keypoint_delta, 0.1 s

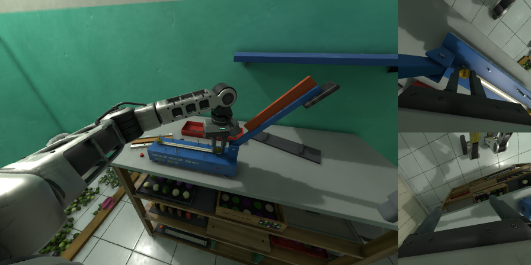R 338 206 74, 0 100 0, -93 0 38, 110. L 73 335 388, 0 100 0, -99 0 -13, 24. Base. Camera 427, 0 56 83, 100 0 0

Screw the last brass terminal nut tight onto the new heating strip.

R500500500 L500500500524499503477499497 B500500500
